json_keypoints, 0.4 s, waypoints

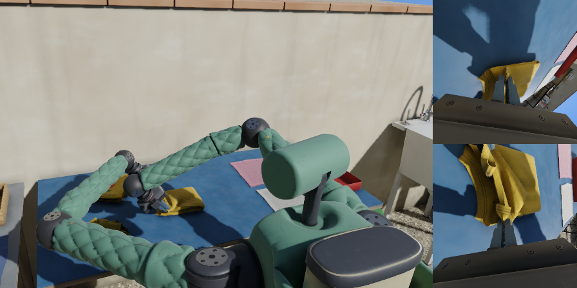R 724 191 844, 20 -63 -75, 1 -77 64, 3. L 872 191 843, -18 -64 -75, 1 -76 65, 5. Base. Camera -525 526 1736, 83 -37 -41, -38 -92 5
{"right": {"points": [700.1, 266.1, 934.3, 723.8, 199.5, 836.7, 724.0, 181.8, 851.5]}, "left": {"points": [893.6, 267.2, 932.8, 872.1, 181.3, 850.9, 871.8, 200.4, 834.7]}, "base": [0.0, 0.0, 0.000]}

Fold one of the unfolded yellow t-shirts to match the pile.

{"right": {"points": [699.6, 274.3, 929.5, 724.0, 201.7, 836.6, 724.2, 187.1, 850.2]}, "left": {"points": [893.6, 275.4, 927.2, 871.7, 187.2, 848.2, 871.6, 201.8, 834.5]}, "base": [0.0, 0.1, 0.001]}
